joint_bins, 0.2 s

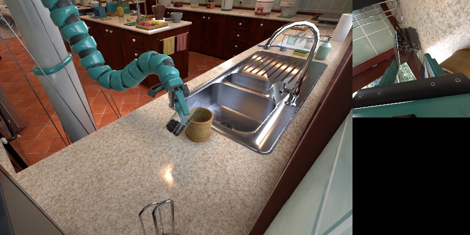R joints 17 8 7 27 -33 -29 -41, 610 -598 1028, 28 -84 -47, -2 48 -88, 65. Torso joints 769. Camera 562 -1084 1397, 3 79 -61, 100 -5 -1

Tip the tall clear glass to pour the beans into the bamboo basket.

115 128 134 125 118 128 127 124 128
